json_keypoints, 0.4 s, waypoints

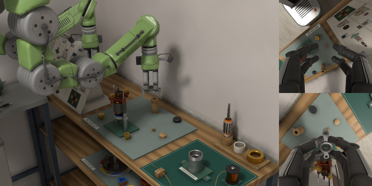R 535 -147 201, 2 0 -100, -64 -77 -1, 6, tips 19 -10 146, 18 13 146, -18 13 146, -18 -10 146. L 427 115 242, 0 0 -100, 58 81 0, 33, tips 18 25 146, 18 -24 146, -18 -25 147, -18 24 147. Base. Camera -329 -1300 927, 51 73 -46, 81 -59 -5
{"right": {"points": [533.1, -146.2, 320.6, 543.7, -136.4, 200.7, 526.8, -156.8, 200.5], "thumb": [18.9, -9.9, 146.2], "index": [18.4, 12.6, 145.9], "middle": [-18.4, 12.6, 146.1], "ring": [-18.4, -9.9, 146.4]}, "left": {"points": [426.4, 115.2, 361.8, 442.1, 136.0, 241.8, 411.3, 93.1, 241.9], "thumb": [18.2, 24.6, 146.2], "index": [18.4, -24.2, 146.2], "middle": [-18.4, -24.6, 146.7], "ring": [-18.4, 24.3, 146.5]}, "base": [0.0, 0.0, 0.000]}

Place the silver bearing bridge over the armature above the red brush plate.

{"right": {"points": [465.1, -80.7, 365.7, 475.3, -78.4, 245.7, 456.0, -83.5, 245.7], "thumb": [18.9, 3.4, 140.2], "index": [18.4, -5.7, 137.2], "middle": [-18.4, -6.9, 137.3], "ring": [-18.4, 9.2, 136.8]}, "left": {"points": [426.5, 114.9, 361.8, 442.3, 136.0, 241.8, 411.5, 93.0, 241.8], "thumb": [18.2, 25.3, 146.2], "index": [18.4, -24.7, 146.3], "middle": [-18.4, -24.0, 146.6], "ring": [-18.4, 23.6, 146.0]}, "base": [-0.2, 0.0, 0.000]}
